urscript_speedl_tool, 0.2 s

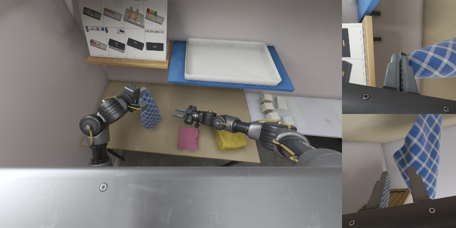R 33 712 422, -88 29 37, -38 2 -93, 30. L -132 491 415, 38 43 82, -26 90 -35, 2. Base. Head 0 60. Camera 1620, 0 87 50, 100 0 0

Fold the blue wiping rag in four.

speedl(in_tool([0.000, 0.000, 0.000, 0.00, 0.00, 0.00]), a=5) # right
rq_move(186) # right
speedl(in_tool([0.000, 0.000, -0.002, 0.00, 0.01, 0.44]), a=5) # left
rq_move(244) # left
set_base([0.000, 0.000, 0.00])
set_head([0.00, 0.00])
